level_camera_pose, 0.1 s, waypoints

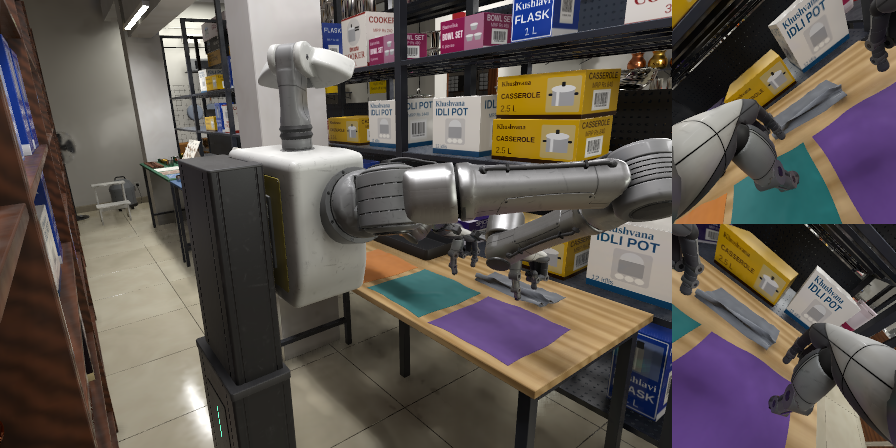R 458 492 1000, 5 100 3, 84 -6 54, 37, tips 13 14 134, 16 88 136, 7 47 80, -11 43 72. L 351 492 1168, 6 100 4, -84 7 -54, 36, tips 13 -15 134, 17 -88 136, 7 -47 80, -11 -43 71. Base. Camera 597, -2 28 96, 100 6 0
R615623500505600503584494554037t500500500i500500500m500500500r500500500 L588623542506600504416507446036t500500500i500500500m500500500r500500500 B500500500

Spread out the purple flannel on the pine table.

R614626496508600505583491554037t500498500i500500499m500500499r500500499 L587625538508600505416510446034t500499500i499504500
